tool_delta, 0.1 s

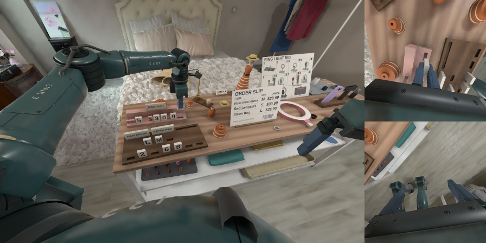R 323 240 142, 0 100 0, 96 0 -29, 110. L -9 373 501, 0 100 1, 17 1 -99, 10. Base. Head 17 44. Camera 1143, 0 70 72, 100 0 0

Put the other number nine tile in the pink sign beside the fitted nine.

L500500507500500500490 B500500500
